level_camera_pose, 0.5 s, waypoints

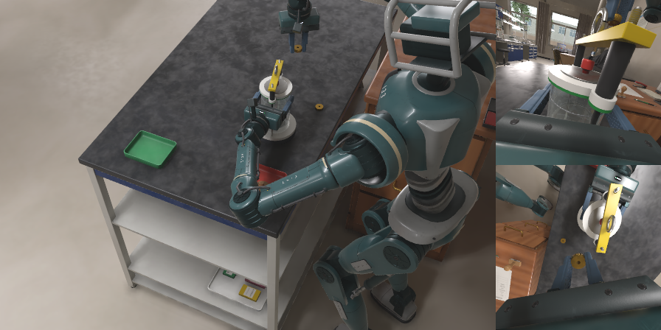R 121 1119 1423, 1 100 0, -99 1 -13, 24. L 56 1267 1375, 42 -1 91, 91 0 -42, 89. Base. Camera 1415, -2 76 65, 100 3 0
R530780606501600500401501487024 L514817594542499591591500458089 B500500500

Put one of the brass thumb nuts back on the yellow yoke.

R515778587501600500422501437014 L514817594542499591591500458080
